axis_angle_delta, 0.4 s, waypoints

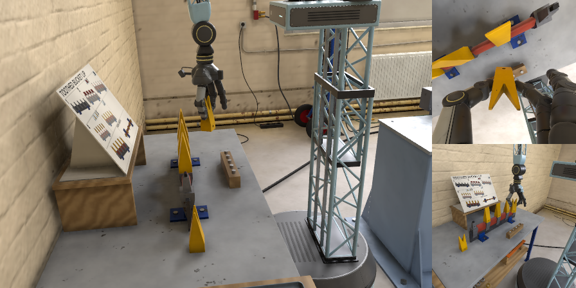R 442 158 247, 0 1 -100, -39 -92 -1, 35, tips 0 -30 175, 30 95 176, 0 28 178, -30 96 176. Camera 425 1503 660, -1 -93 -37, -100 2 -4

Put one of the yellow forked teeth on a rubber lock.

position: 8.9 -13.3 3.2; rotation: -0.02 0.01 1.00 24.3; gripper: 2.0; thumb: 0.0 2.7 -1.0; index: 0.0 0.0 0.0; middle: 0.0 -4.0 -1.8; ring: 0.0 0.0 0.0
